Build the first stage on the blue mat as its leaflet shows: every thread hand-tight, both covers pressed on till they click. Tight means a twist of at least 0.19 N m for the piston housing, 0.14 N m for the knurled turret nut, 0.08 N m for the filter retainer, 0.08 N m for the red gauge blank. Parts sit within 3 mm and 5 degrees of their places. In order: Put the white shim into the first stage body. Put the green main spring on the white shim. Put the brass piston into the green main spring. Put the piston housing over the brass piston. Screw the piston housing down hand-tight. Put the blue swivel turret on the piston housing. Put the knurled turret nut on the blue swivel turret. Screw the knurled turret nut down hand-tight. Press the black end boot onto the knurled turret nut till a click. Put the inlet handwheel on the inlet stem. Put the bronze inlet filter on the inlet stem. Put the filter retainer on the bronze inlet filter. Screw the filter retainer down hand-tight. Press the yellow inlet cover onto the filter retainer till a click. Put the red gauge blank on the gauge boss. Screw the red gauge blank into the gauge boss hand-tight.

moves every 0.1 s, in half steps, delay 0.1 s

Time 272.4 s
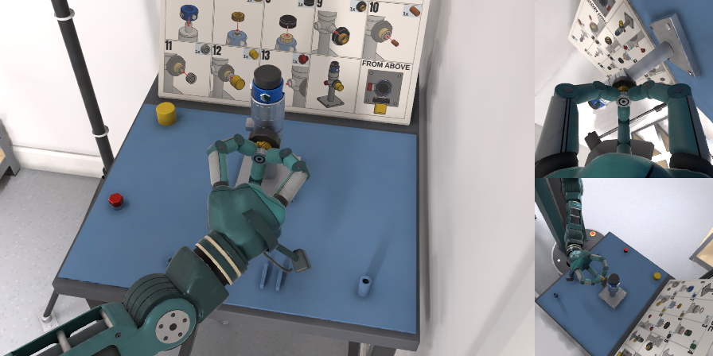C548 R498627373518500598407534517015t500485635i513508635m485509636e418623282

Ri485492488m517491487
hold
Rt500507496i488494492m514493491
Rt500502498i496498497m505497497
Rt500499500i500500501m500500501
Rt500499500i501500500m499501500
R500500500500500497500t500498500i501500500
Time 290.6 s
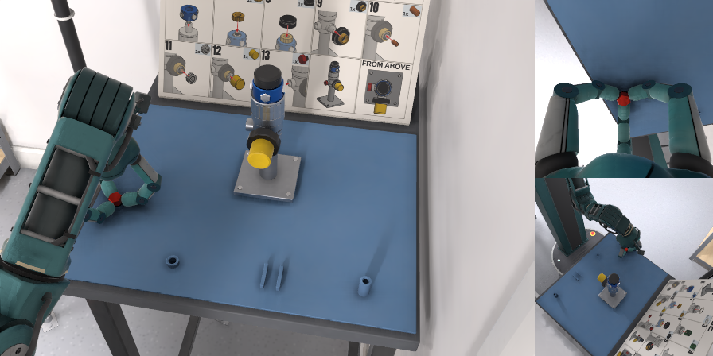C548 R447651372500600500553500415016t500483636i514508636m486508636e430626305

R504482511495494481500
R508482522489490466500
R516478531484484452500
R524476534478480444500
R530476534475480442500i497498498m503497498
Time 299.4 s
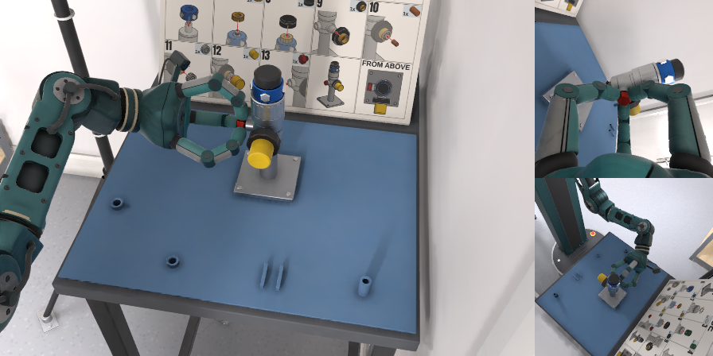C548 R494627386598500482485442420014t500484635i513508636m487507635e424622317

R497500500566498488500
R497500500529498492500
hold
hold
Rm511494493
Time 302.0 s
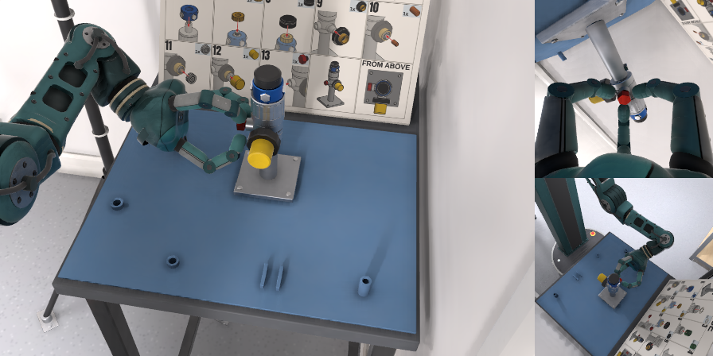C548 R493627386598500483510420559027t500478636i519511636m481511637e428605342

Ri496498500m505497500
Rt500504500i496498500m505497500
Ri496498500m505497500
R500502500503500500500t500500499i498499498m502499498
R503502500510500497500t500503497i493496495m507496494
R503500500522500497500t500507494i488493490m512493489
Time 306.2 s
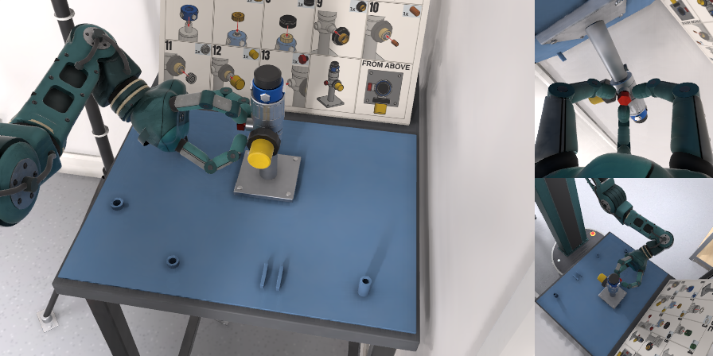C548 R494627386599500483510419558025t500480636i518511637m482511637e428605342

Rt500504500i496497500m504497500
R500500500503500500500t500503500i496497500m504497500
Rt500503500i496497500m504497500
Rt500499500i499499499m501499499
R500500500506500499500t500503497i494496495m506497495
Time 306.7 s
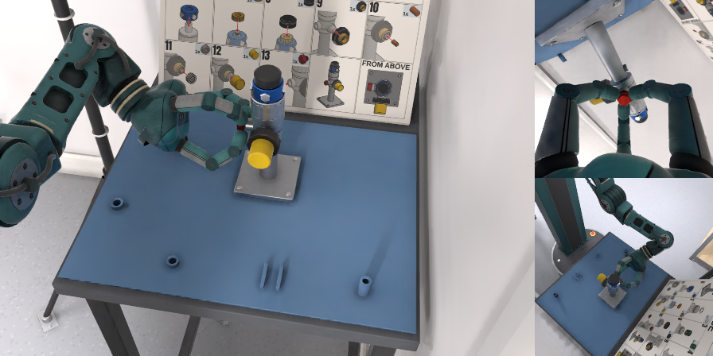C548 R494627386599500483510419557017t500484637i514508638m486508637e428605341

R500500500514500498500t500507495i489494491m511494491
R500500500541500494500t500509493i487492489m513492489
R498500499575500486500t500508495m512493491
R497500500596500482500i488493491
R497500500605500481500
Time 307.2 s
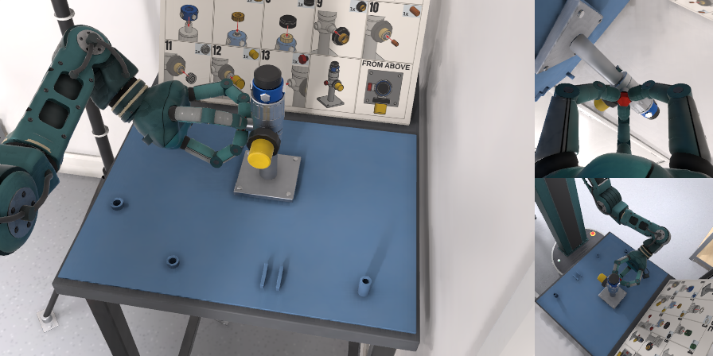C548 R494627386598500482504402521014t500485635i513508635m487508635e427610336

R497500500606500482500
R497500500605498481500
R498500499605498481500
R498500499606500479500
R498500499600500480500
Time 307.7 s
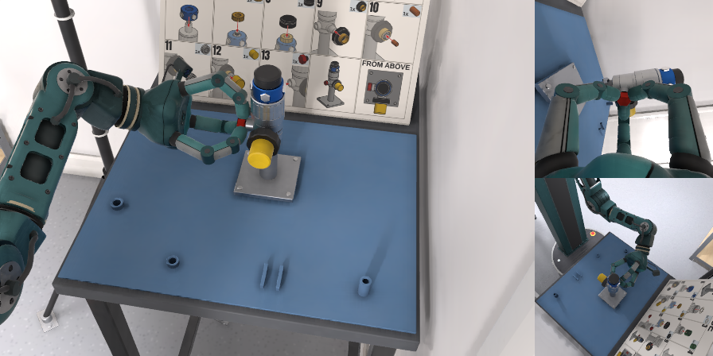C548 R494627386598500482488429431014t500485635i513508635m487508635e424620321

R497500500593498482500
R497500500578498485500
R497500500543498491500
R497500500514498496500
hold
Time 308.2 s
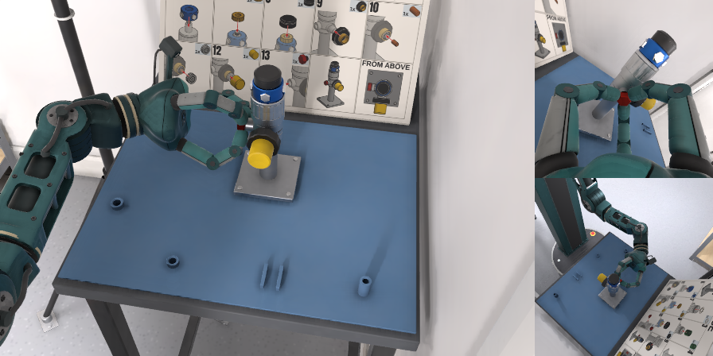C548 R494627386598501482482486403014t500485635i513508635m487508635e423623314

hold
Rt500505497i492495495m508495495
Rt500501499i498499499m502499499
Rt500499500i501500500m499500500
R498500499492500501500t500499500
R498500499462500506500t500498499i501501499m499501499
R498500499430500511500t500498499i502501499m498501499
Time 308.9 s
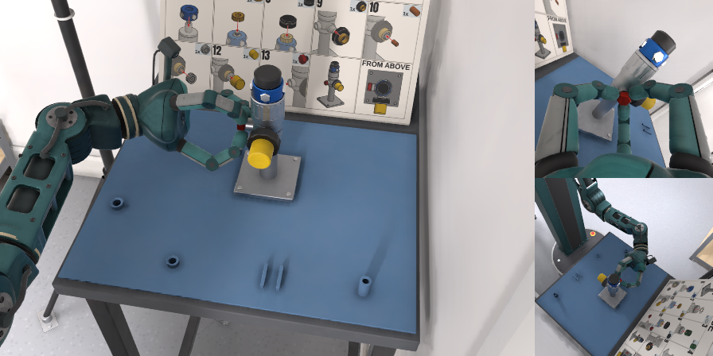C548 R494627386598500483483484403017t500483636i515509636m485508636e423624314

R500498500408500516500t500496499i503502499m497502499
R502498501398500519500m497502500
R500500503393500520500t500498500i502501500
R500500503390500520500t500499501i501501501m498501501
R500498503393502520500
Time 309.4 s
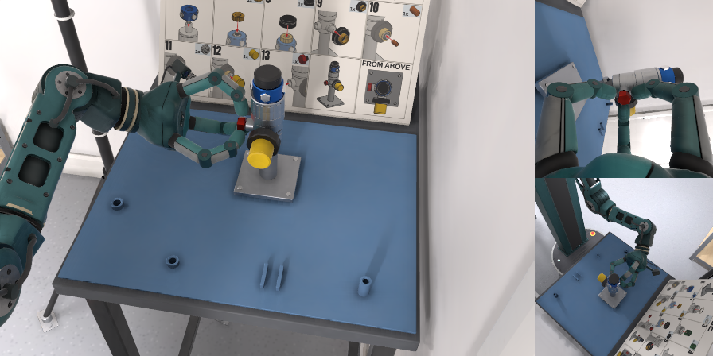C548 R494627386598499483490416447025t500479635i518510635m482510635e424620322

R500498500393502520500t500500501
R500498500393502520500t500500501
R500498500393502520500
R500498500420502514500
R500500500464500507500
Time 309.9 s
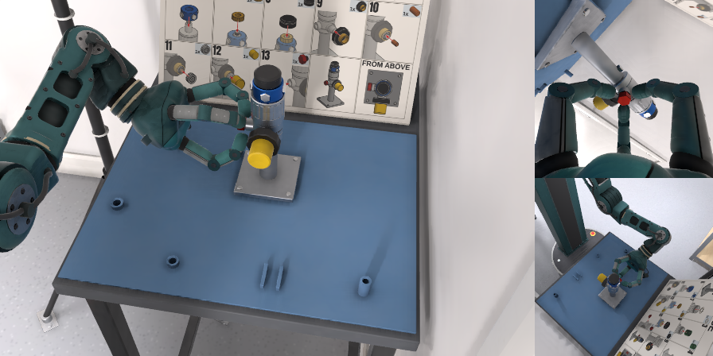C548 R494627386599499483507410543027t500478636i519511636m481511636e427608339

hold
hold
Rt500503500i498499500m502499500
Rt500505500i496498500m504498500
R500500500503500500500t500505500
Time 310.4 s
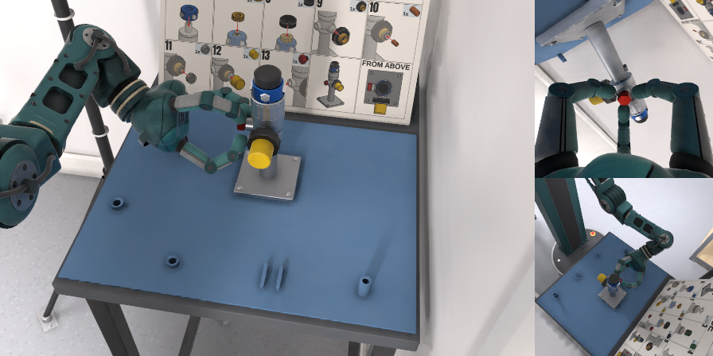C548 R494627386599500483510419557025t500480636i518510636m482510636e428605341

Rt500504500i496498500m504498500
Rt500504500i496498500m504498500
R500500500503500500500t500499500i500500501m501499500
R500500500508500499500t500502498i495497497m504498497
R500500500521500496500t500506495i490494492m509495493
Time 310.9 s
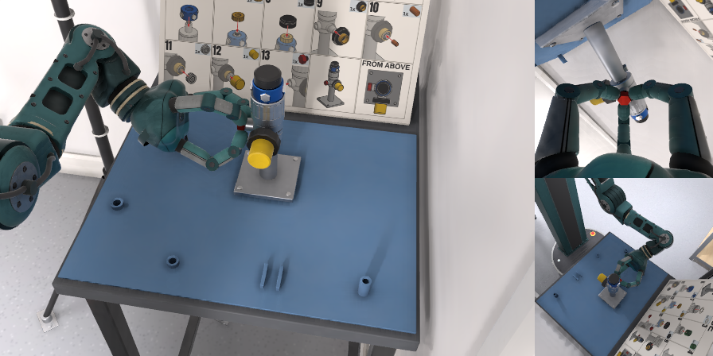C548 R494627386599500483510417556017t500484637i515509637m485508637e428606341

R501500498553500491500
R500500500586500484500i492495494
R498500499602500481500t500506496i491495494m509495494
R498500499603500482500t500507496i490494493m510494493
R498500499603500482500t500508495i488493491m511493492
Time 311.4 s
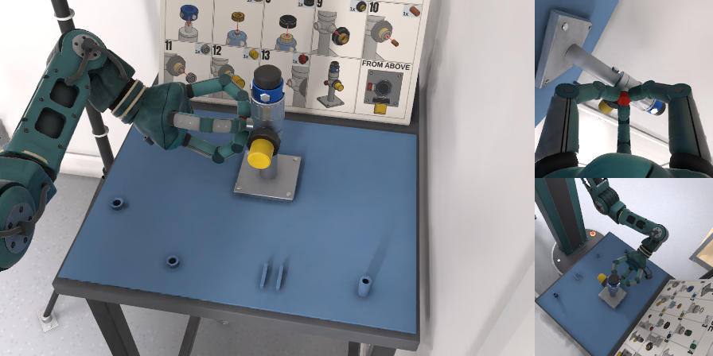C548 R494627386598500482500400502014t500485635i513508635m486508635e426614332

R498500499605500481500
R498500499605498481500
R498500499602498481500
R498500499596500482500
R498500499589500481500
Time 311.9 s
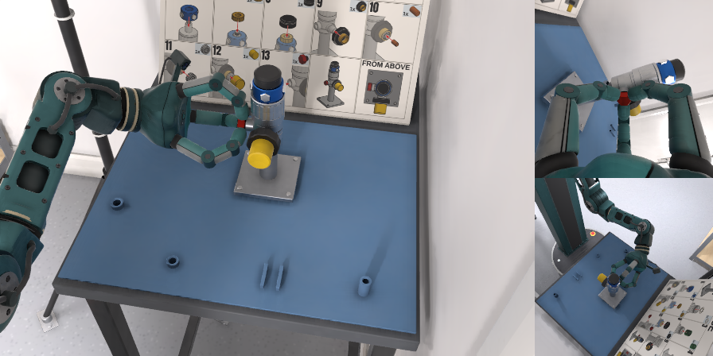C548 R494627386598501482486442420014t500485635i513508635m487508635e424622317

R498500499565498485500
R498500499529498492500
hold
hold
Rt500505497i492495495m508495495
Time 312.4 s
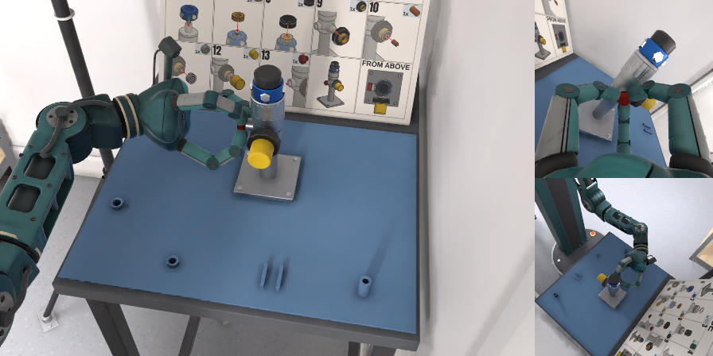C548 R494627386598500482482486403014t500485635i513508635m487508635e423623314

Rt500502499i497498499m503498499
Rt500499500i501500500m499500500
R498500499493500502500t500499500
R501500498461500507500t500498499i501501499m499501499
R501500498426500513500t500498499i502501499m498501499
R500498500405500517500t500497500i503502500m497502500
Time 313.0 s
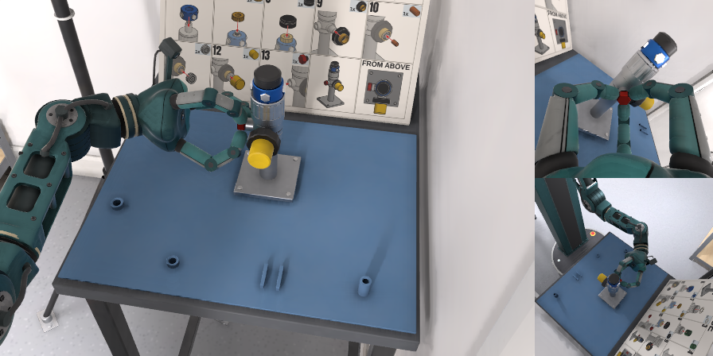C548 R494627386598500482483474405018t500482636i515509636m485508635e423623314

R499498502398500519500t500497500i503502500
R500500503393500520500i502501500
R500500503393500520500
R500498503393500520500t500499501i501500501m499501501
R499498502393500520500
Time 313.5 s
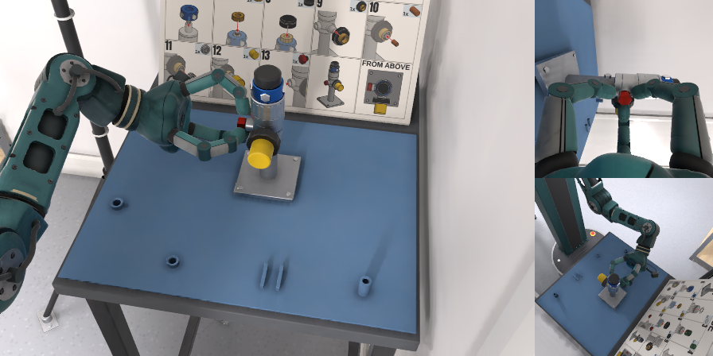C548 R494627386598499483493406466025t500479635i518511636m482510635e425618325

R500498500393502520500
R500498500394502518500
R500498500425502514500
R500500500467502507500
hold
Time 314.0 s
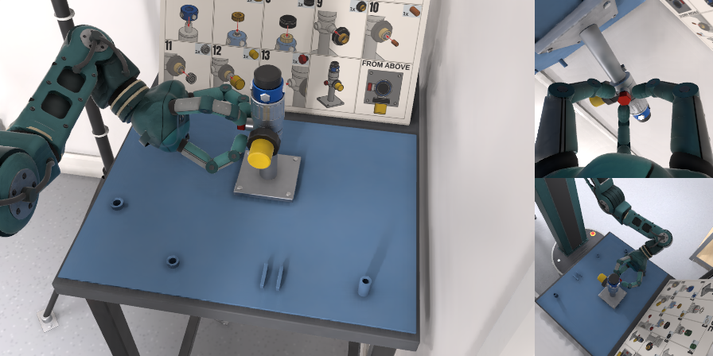C548 R494627386599500483509416554027t500478637i519511636m482511636e428606340

hold
Rt500502500i499499500m501500500
Rt500506500i496498500m504498500
R500500500503500500500
Rt500505500i496497500m504498500
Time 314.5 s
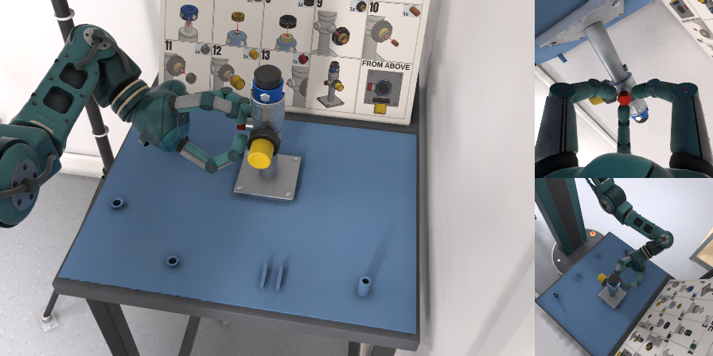C548 R494627386598500483510418557024t500480637i518510637m483510636e428605341

R500500500t500504500i496497500m504498500
R500500500503500500500t500499499i499499499m501500499
R500500500508500499500t500503497i494497496m505497496
R500500500521500496500t500507494i490494491m510494492
R500500500553500491500t500509493i487492489m513492490
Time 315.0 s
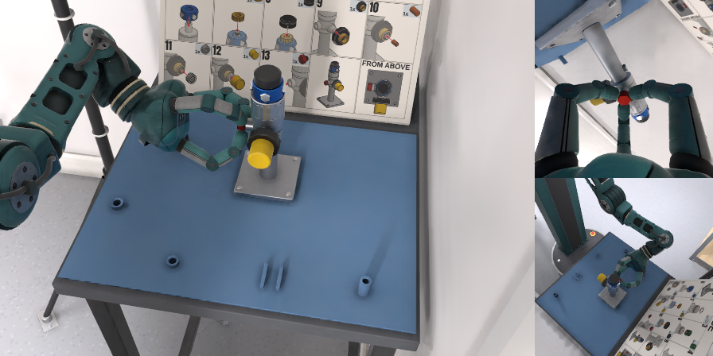C548 R494627386598500482509415552016t500484636i514508636m486508636e428606340

R500500500586500484500t500508495i488493491m512493491
R497500500600500483500
R497500500603498482500
R498500499605498481500
R498498499603500479500
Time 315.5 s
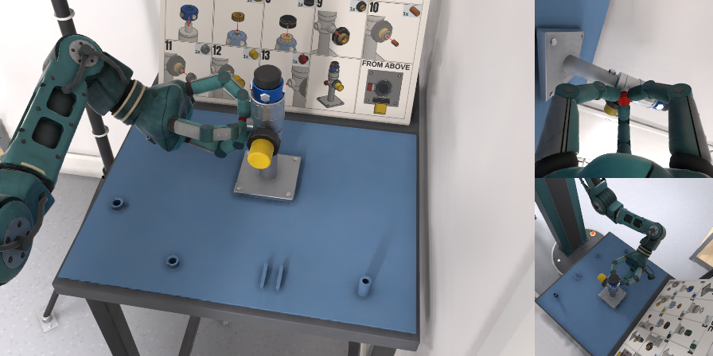C548 R494627386598500482495404472014t500485635i513508635m487508635e425618325

R498498499602500481500
R498498499602498481500
R498500499597498480500
R498500499590500482500
R497500500564498487500
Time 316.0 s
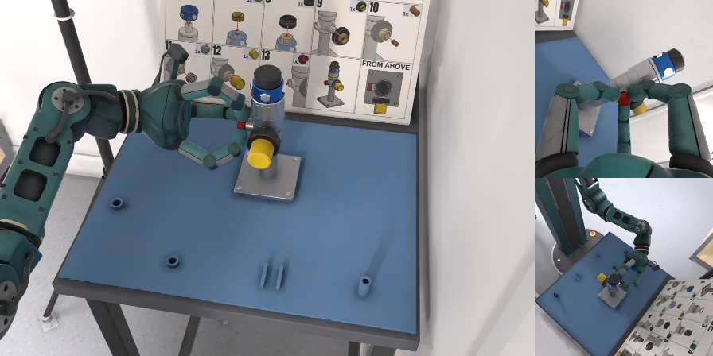C548 R494627386598500482483466407014t500485635i513508635m487508635e423623315

hold
hold
hold
Rt500505497i492495495m508495495
Rt500501499i498499499m502499499
Rt500499500i501500500m499500500
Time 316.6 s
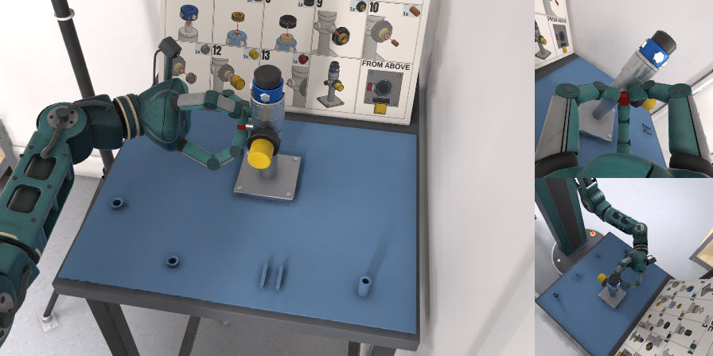C548 R494627386599500483483486402015t500485635i514508636m486508636e423624314

R498500499492502501500t500499500
R500500497461502507500t500498499i501501499m499501499
R500500497429500513500t500498499i502501499m498501499
R500498500408500516500t500497499i503502499m497502499
R500498503398500519500t500497500m498501500
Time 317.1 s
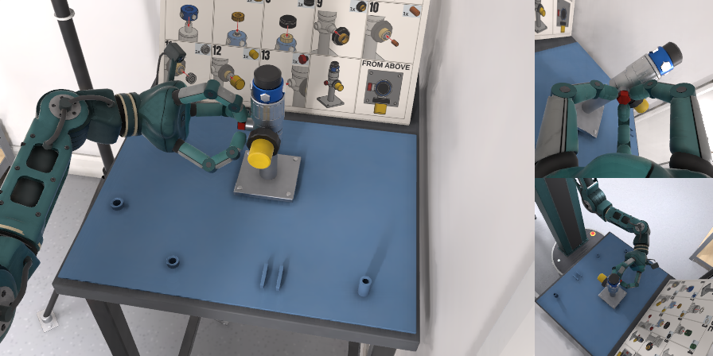C548 R494627386598500482484451414020t500481635i516509635m484509635e423623315

R500500503393500520500
R500500503393500520500i501500501m499501501
R500498500393500520500t500499501
R500498500393500520500i501500501m498501501
R500498500393502520500
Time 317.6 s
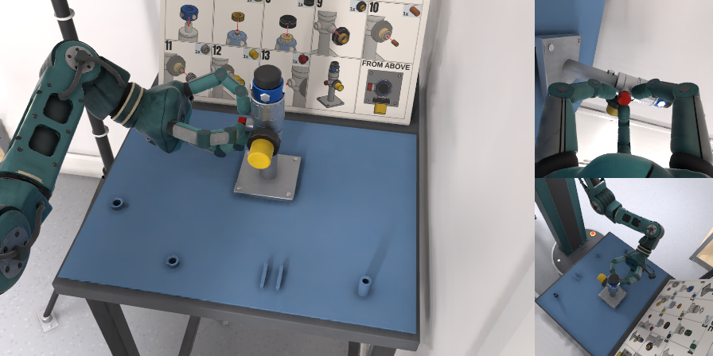C548 R494627386599499483498400495026t500479636i518511636m482510635e426616328

R500498500395502519500
R500500500425502514500
Rm500500501
R500498500494502501500
hold
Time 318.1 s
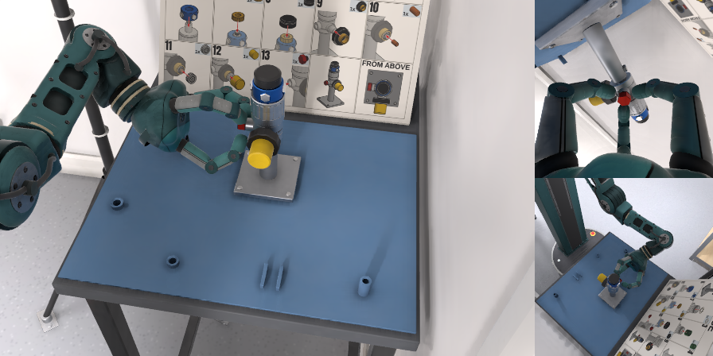C548 R494627386598500483509417555027t500478636i519511636m481511636e428606341

hold
Rt500501501i500500501m501499500
Rt500505501i496498501m505497500
Rt500505500i496498500
R500500500503500500500t500505500i495497500m505497500
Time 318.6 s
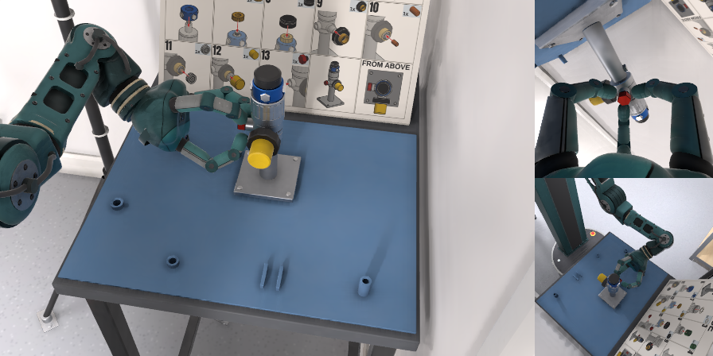C548 R494627386598500482510417555022t500481637i517510637m484509637e428605341

Rt500504500i495497500m505497500
R500500500503498500500t500499500i499500500m501499500
R500500500508500499500t500502497i495497496m506497496
R503500500521500496500t500507494i490494491m511494491
R503500500553500491500t500510493i487492489m514492488
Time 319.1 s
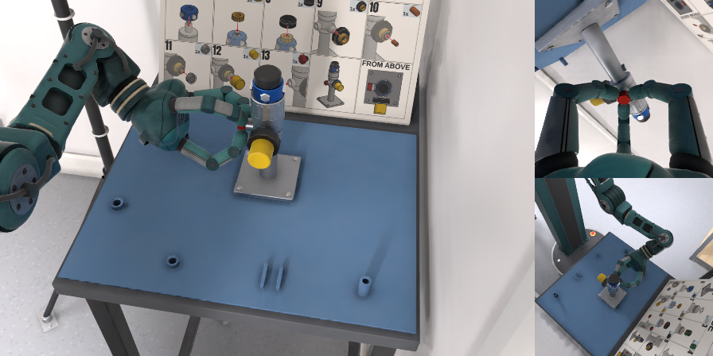C548 R494627386598500482508413548015t500484636i514508636m487508636e428607340

R498500499585500486500m513492490
R498500499600500483500t500508495
R498500499602500481500i488493492
R498500499603500479500
R498500499602498481500
